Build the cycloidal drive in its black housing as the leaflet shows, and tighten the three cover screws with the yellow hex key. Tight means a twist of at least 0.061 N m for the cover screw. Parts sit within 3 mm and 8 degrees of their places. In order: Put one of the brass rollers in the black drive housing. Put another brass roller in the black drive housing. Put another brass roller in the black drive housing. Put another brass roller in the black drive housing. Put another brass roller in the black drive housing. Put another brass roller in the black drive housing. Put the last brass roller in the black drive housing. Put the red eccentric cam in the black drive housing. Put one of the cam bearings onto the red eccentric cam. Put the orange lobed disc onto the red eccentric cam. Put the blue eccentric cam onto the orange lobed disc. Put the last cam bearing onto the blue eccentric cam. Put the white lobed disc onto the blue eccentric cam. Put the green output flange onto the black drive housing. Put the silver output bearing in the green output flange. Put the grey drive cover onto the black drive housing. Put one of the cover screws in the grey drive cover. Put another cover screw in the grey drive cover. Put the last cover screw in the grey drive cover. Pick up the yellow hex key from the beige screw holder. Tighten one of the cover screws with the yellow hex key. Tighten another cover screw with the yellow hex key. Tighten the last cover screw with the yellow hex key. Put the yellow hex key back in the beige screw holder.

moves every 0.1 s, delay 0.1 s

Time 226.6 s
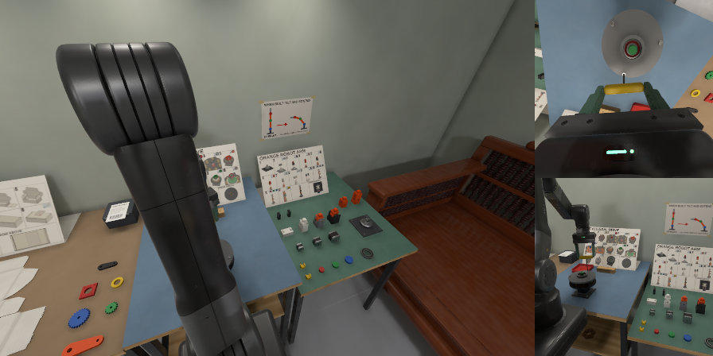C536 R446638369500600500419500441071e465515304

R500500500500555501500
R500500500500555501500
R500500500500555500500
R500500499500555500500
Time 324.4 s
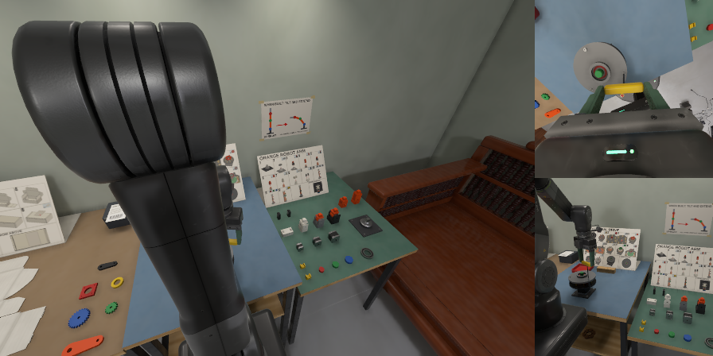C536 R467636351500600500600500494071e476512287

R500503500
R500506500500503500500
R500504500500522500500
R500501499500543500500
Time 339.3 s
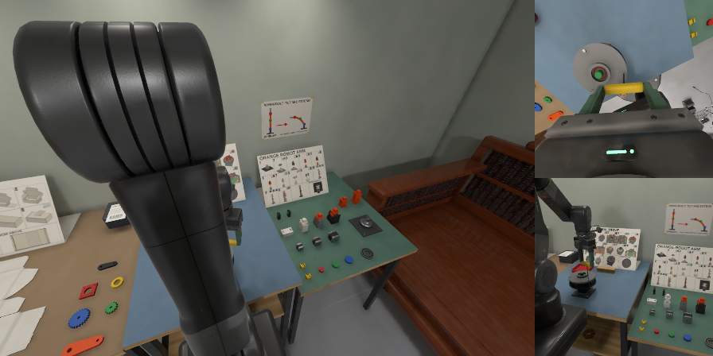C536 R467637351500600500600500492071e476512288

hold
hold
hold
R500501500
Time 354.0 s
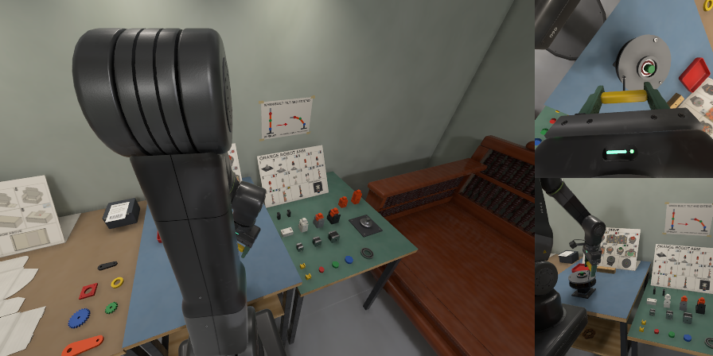C536 R471645351471596504412471538071e478513295

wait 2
R497499500499500495500
R495499500498500489500
R493499500498500486500
R494499500498500487500
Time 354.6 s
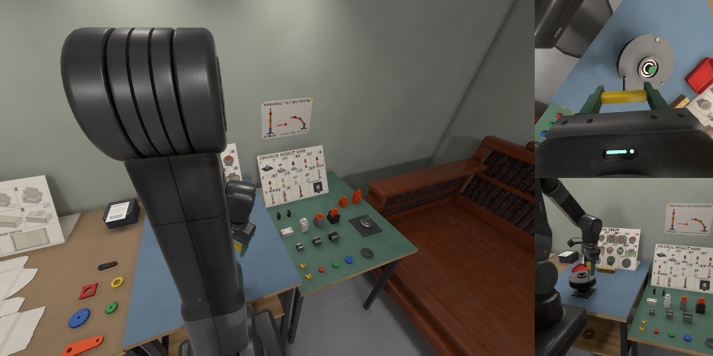C536 R470645351482598502410482539071e477512294

R494499501498500488500
R494499501499500489500
R496499501500500493500
hold
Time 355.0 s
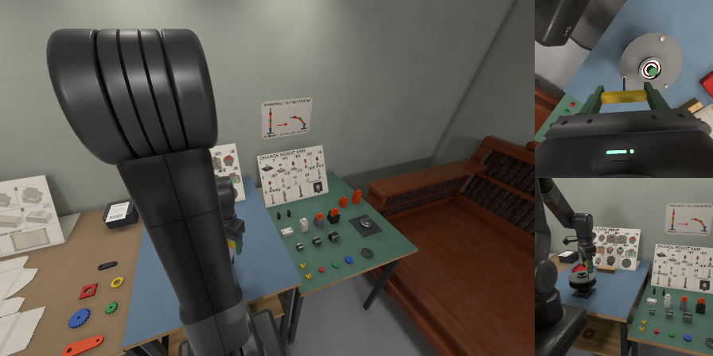C536 R467644351500600500408500539071e473513295

hold
R500500500500503500500
R499500500500507500500
R500500500500508500500
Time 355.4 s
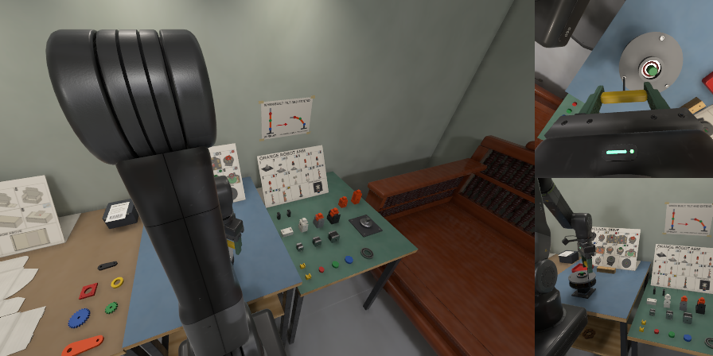C536 R467644351501600500409501542071e473513295

R500500500500507501500
R500500500500505501500
hold
hold
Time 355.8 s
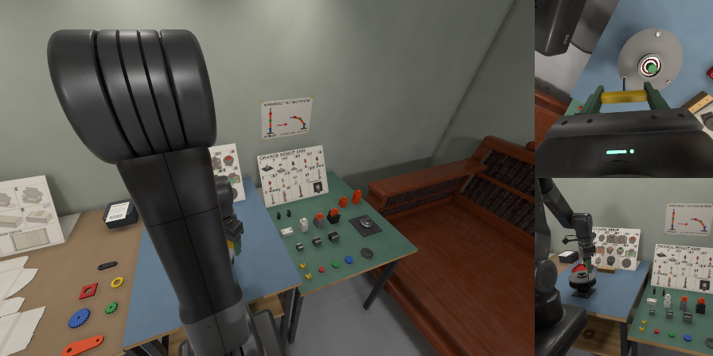C536 R467644351500600499414500550071e473513295

R499500500501503500500
R499500500501506500500
R499500500500508500500
R500500500500508501500
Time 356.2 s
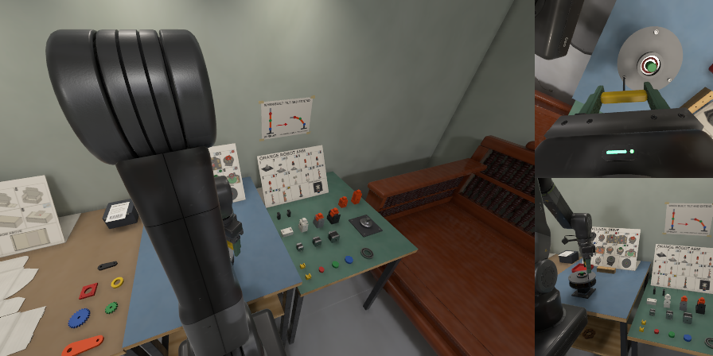C536 R467644351501600500417501555071e473513295

hold
hold
R500500500500493500500
R500499500500484500500
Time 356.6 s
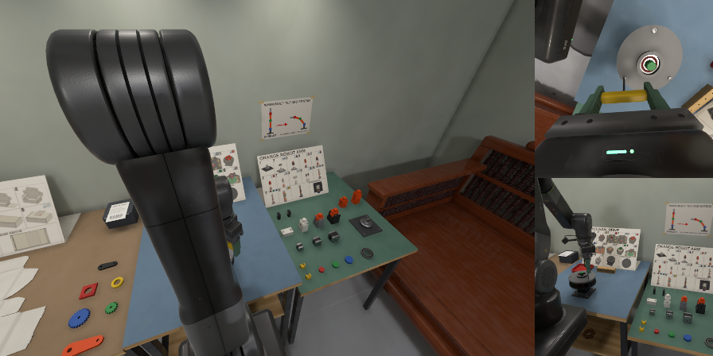C536 R467644351500600500418501557071e473513295

R499492500500486500500
R499484502500493500500
R497481509500491500500
R495483518500484500500
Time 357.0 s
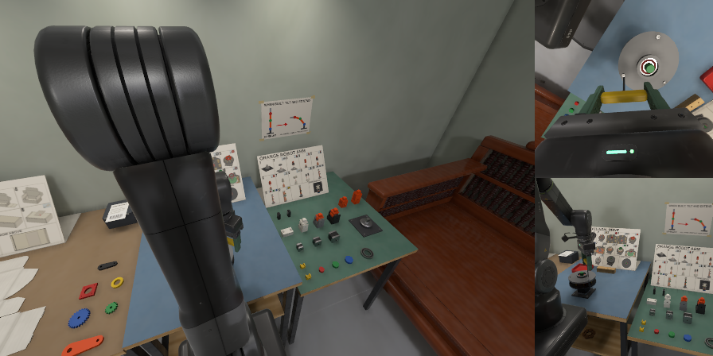C536 R466640352501600500409501541071e474512292

R492492527500477500500
R490501531500473500500
R489506533500471500500
R489507533500470500500
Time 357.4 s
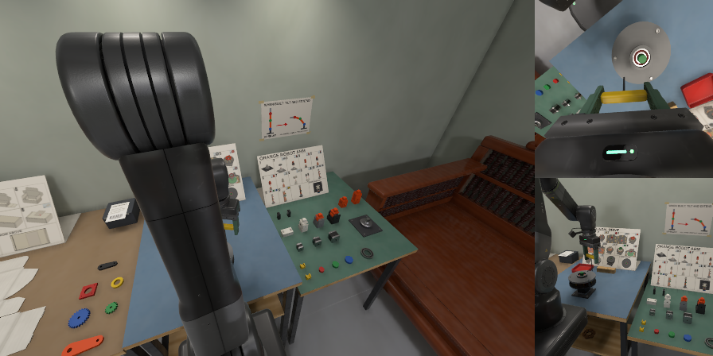C536 R463638364501600500400501507071e472513298

R489507533500470500500
R489507533501471501500
R489507533501471501500
R490507533501471500500
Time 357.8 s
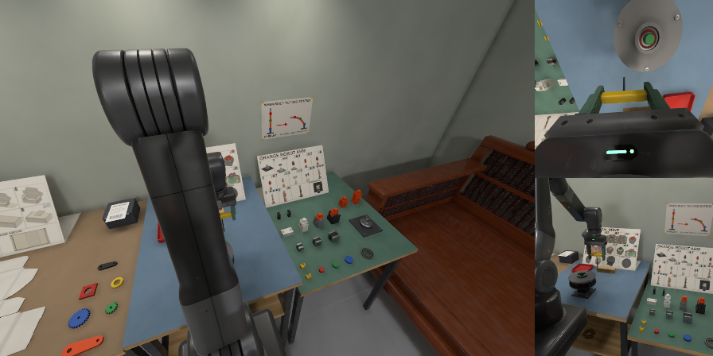C536 R458641378500600500407500463071e467517311

R490507532500470500500
R489507532500470500500
R489507532501471500500
R489507532501471500500
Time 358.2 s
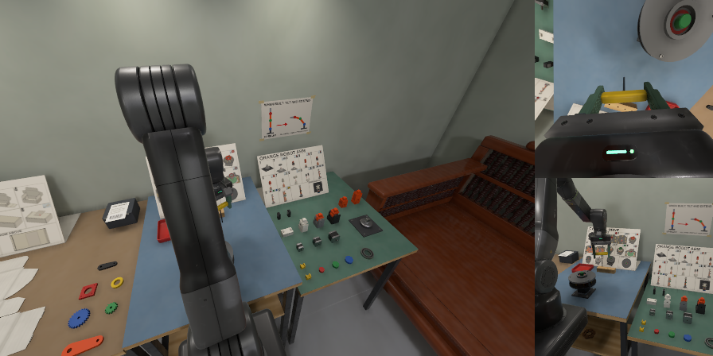C536 R454644393500600500432500426071e463522324

R490507532500470500500
R490506532500470500500
R489506532501471501500
R489506532501471501500
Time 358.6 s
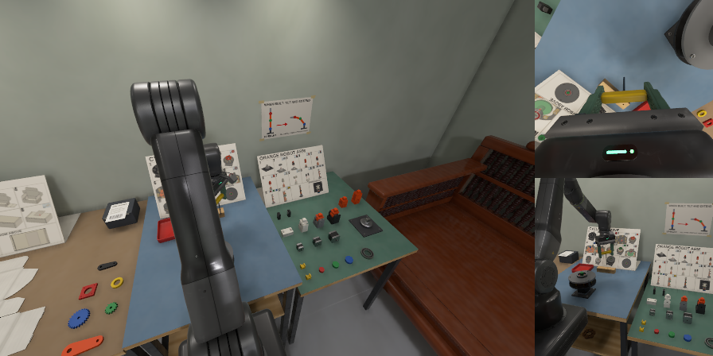C536 R449648407500600500471500404071e459529335

R490507533500471500500
R490508532500471500500
R490513529501473500500
R492516525501477500500
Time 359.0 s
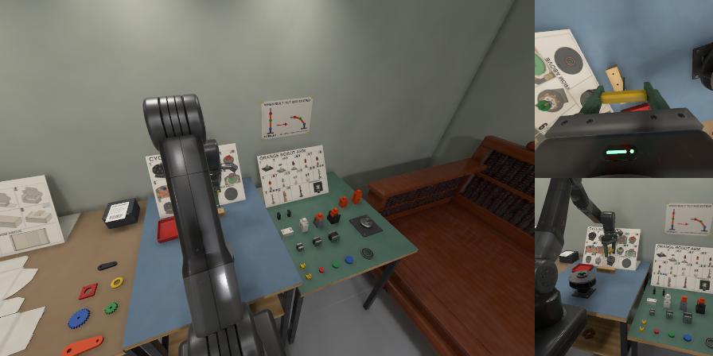C536 R445651421500600499514499401071e455537346

R495517516500485500500
R498514507500493501500
R500507501
R500501499501500500500
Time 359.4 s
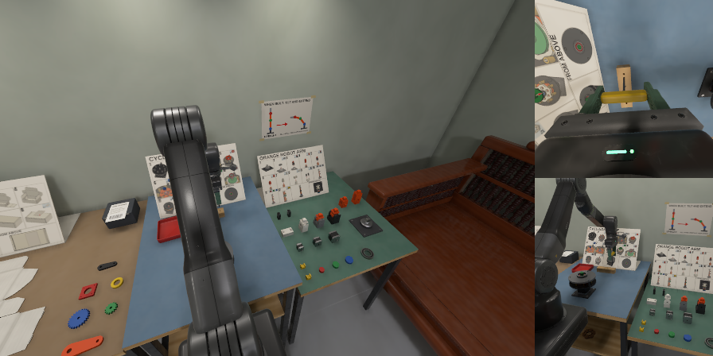C536 R443658427500600499533500405071e453545353

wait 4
R501499499
hold
hold
hold
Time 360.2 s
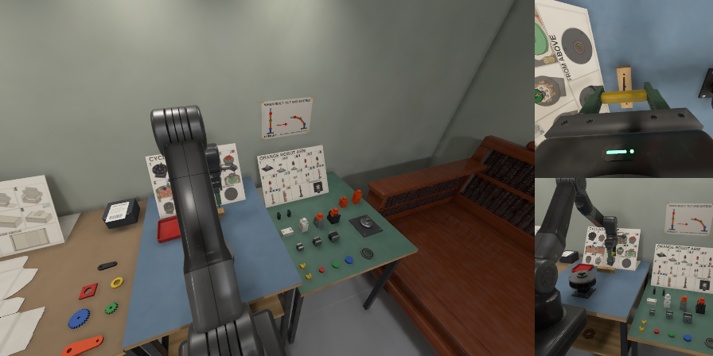C536 R443658427500600500532500405071e453545353

R500504499
R500509499500499500500
R500510499
R500507499
hold
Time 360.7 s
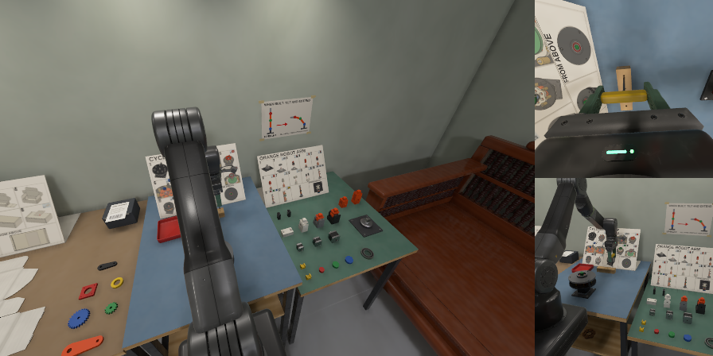C536 R443662427500600500533500406071e452546354

hold
hold
R501500500
R501501500
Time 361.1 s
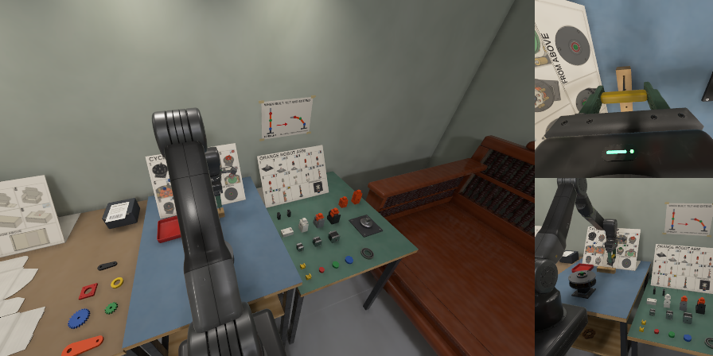C536 R443662427500600500533500406071e452547355

R500503499
R500504499
R500505499
R501505499
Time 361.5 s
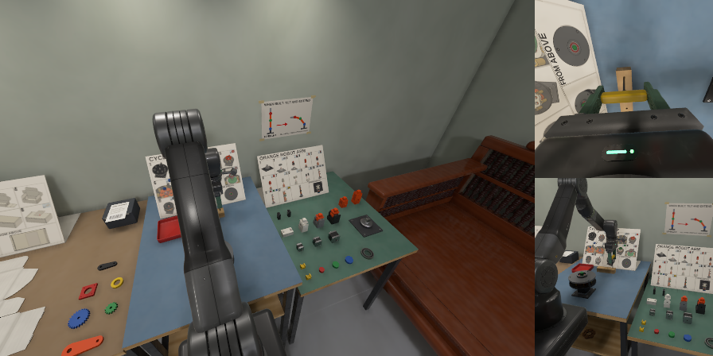C536 R443664428500600500533500406071e452547355

R500505499
R500505499
R500505499
R501504499
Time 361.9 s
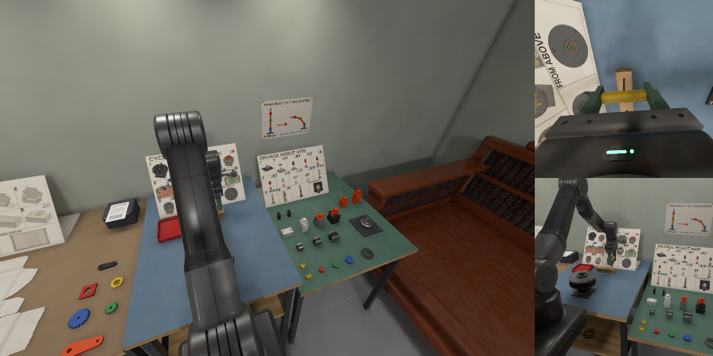C536 R443667428500600500533500406071e451549356

R501504499
R500505499
R500505499
R500505500
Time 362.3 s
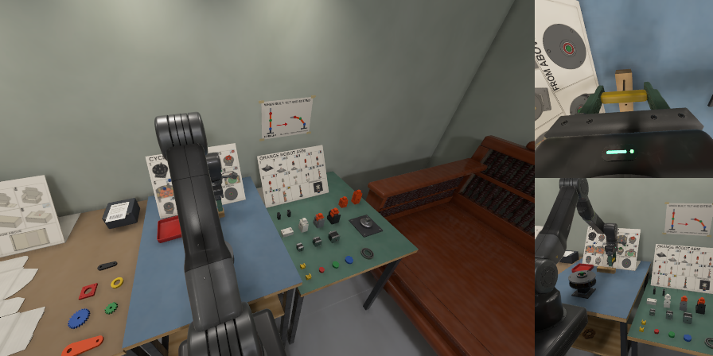C536 R443669427500600500533500406071e451550357

R500503500
R500501499
hold
hold
R501499499500500500517
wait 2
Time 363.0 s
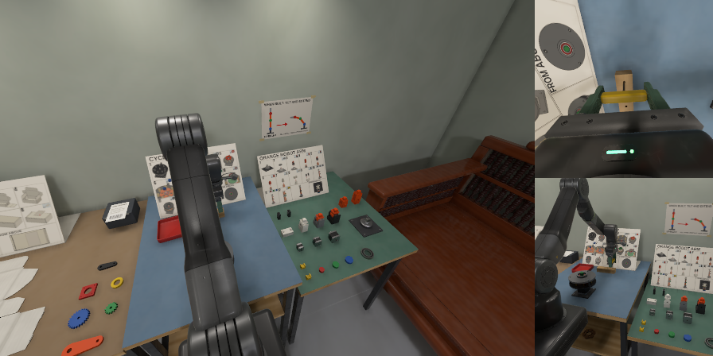C536 R443670428500600500533500406071e451551358

hold
hold
hold
hold
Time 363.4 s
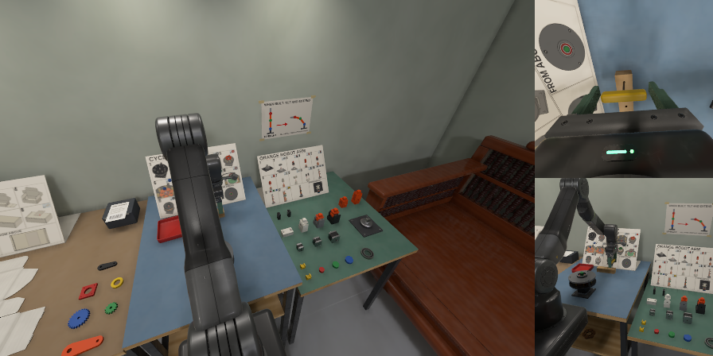C536 R443670428500600500533500406088e451551358

hold
hold
hold
R500492499
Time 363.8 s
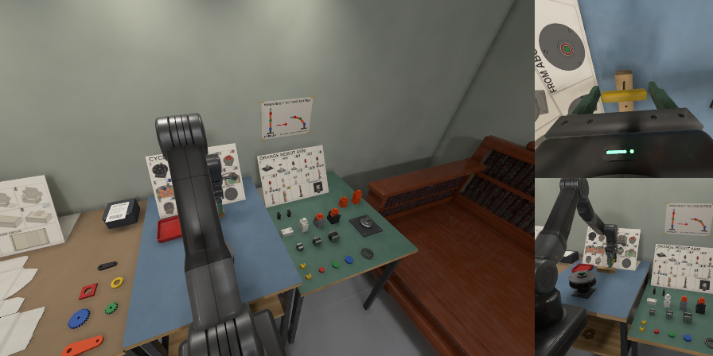C536 R443670428500600500533500406088e451551358

R500482498
R502469493
R504462485
R508464471
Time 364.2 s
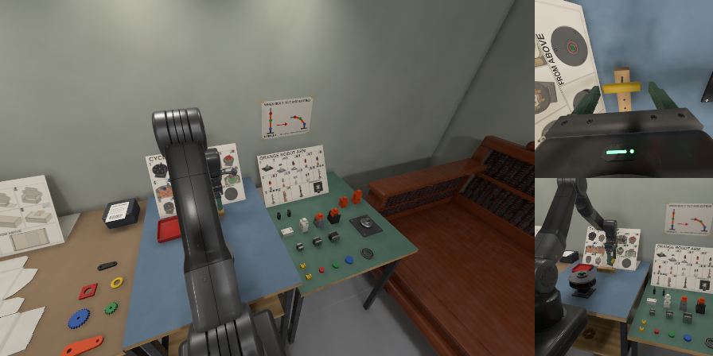C536 R444661425500600500533500406088e452546354

R511471459
R512475453
R512476452
R513477452
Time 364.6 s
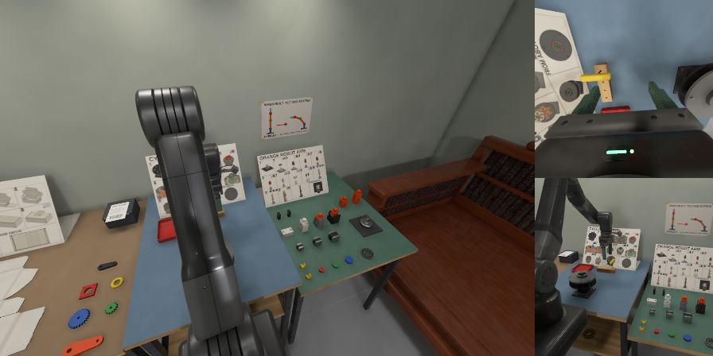C536 R448649409500600500533500406088e457532340

R513479453500501500500
R511486459
R509494467
R506504480
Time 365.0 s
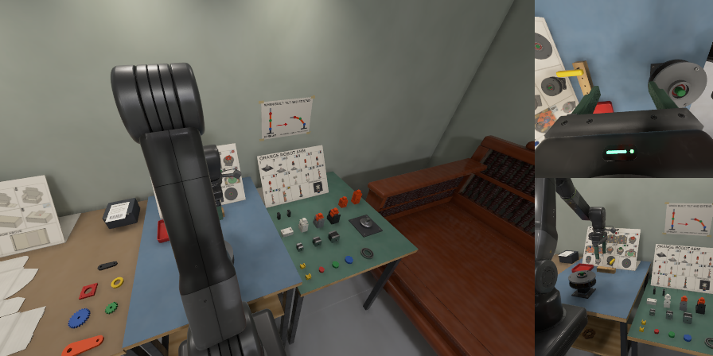C536 R453641390500600501532501405088e462522323

R503510491
R501509497
hold
hold
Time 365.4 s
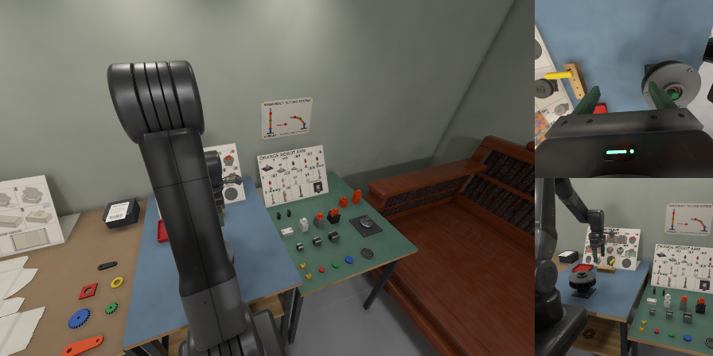C536 R454645386500600500532500405088e463521321

R500499499
hold
hold
hold
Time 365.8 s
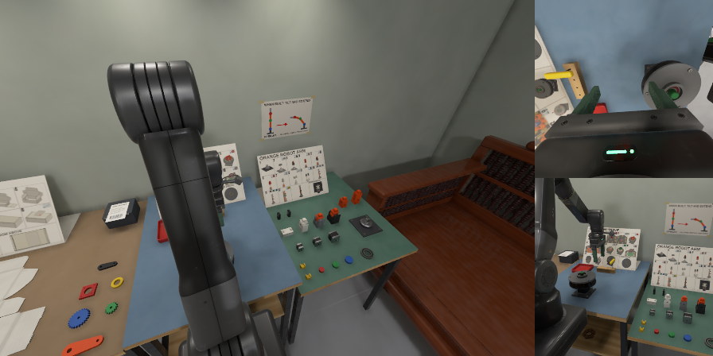C536 R454645386500600500532500405088e463521321

hold
hold
hold
hold
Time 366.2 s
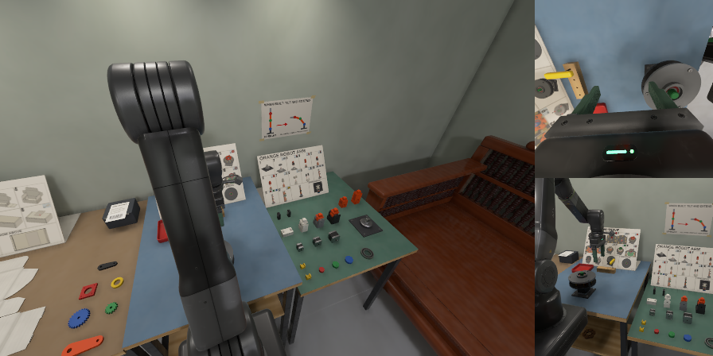C536 R454645386500600500532500405088e463521321

done
